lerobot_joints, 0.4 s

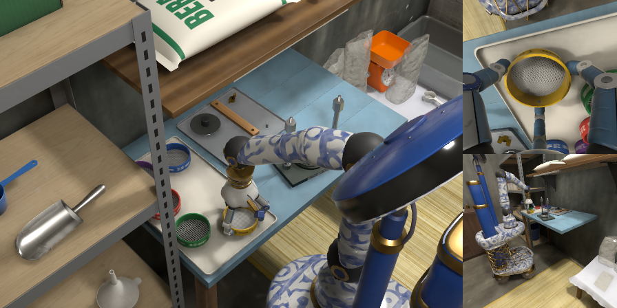R joints -5 -3 5 128 0 55 -34, 364 50 789, 1 0 -100, 72 69 0, 85, tips 0 -54 147, 42 24 146, -43 24 146. Torso joints 299. Base. Camera -276 771 2091, 46 -49 -74, -74 -68 0
{"j1.pos": -4.8, "j2.pos": -2.7, "j3.pos": 4.8, "j4.pos": 127.8, "j5.pos": -0.1, "j6.pos": 54.5, "j7.pos": -34.0, "grip.pos": 60, "thumb_x.pos": 0.0, "thumb_y.pos": -54.0, "thumb_z.pos": 146.9, "index_x.pos": 42.0, "index_y.pos": 23.7, "index_z.pos": 146.5, "middle_x.pos": -42.6, "middle_y.pos": 24.0, "middle_z.pos": 146.4, "t1.pos": 299.1, "forward.pos": 0.0, "left.pos": 0.0, "turn_left.pos": 0.0}

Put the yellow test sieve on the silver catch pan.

{"j1.pos": -4.7, "j2.pos": -4.4, "j3.pos": 4.5, "j4.pos": 126.2, "j5.pos": 0.3, "j6.pos": 57.4, "j7.pos": -35.1, "grip.pos": 49, "thumb_x.pos": 0.0, "thumb_y.pos": -36.1, "thumb_z.pos": 145.1, "index_x.pos": 17.9, "index_y.pos": 10.7, "index_z.pos": 140.5, "middle_x.pos": -18.0, "middle_y.pos": 10.3, "middle_z.pos": 140.6, "t1.pos": 299.2, "forward.pos": 0.0, "left.pos": 0.1, "turn_left.pos": 0.0}
